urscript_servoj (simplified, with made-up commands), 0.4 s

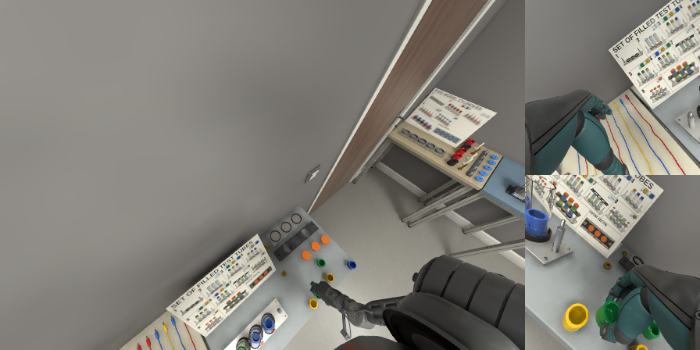R joints -40 42 -46 90 -79 -33 116, 56 -250 70, 0 0 -100, 98 18 0, 33, tips 15 22 124, 24 69 125, 6 71 125, -10 40 61. L joints -14 87 -87 124 -62 -56 134, 82 367 243, 0 0 -100, -100 2 0, 96, tips 15 12 123, 21 -106 124, 4 -106 125, -13 -107 122. Torso joints 705. Base. Camera 217 -43 1057, 45 -34 -83, -60 -80 0
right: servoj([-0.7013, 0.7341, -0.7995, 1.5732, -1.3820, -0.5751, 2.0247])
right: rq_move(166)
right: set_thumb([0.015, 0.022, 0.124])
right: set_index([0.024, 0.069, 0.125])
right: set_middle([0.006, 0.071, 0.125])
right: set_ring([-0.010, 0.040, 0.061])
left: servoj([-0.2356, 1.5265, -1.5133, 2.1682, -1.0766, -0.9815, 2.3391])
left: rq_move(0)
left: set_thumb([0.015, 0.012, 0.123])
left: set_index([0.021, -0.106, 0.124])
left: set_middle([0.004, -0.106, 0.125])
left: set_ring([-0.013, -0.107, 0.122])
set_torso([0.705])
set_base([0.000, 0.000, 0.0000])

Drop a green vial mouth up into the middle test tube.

right: servoj([-0.7246, 0.6612, -0.8299, 1.7759, -1.1485, -0.6868, 1.6521])
right: rq_move(205)
right: set_thumb([0.016, 0.034, 0.122])
right: set_index([0.023, 0.061, 0.124])
right: set_middle([0.006, 0.064, 0.123])
right: set_ring([-0.010, 0.041, 0.058])
left: servoj([-0.2354, 1.5256, -1.5132, 2.1676, -1.0759, -0.9818, 2.3382])
set_base([0.000, 0.000, -0.0004])
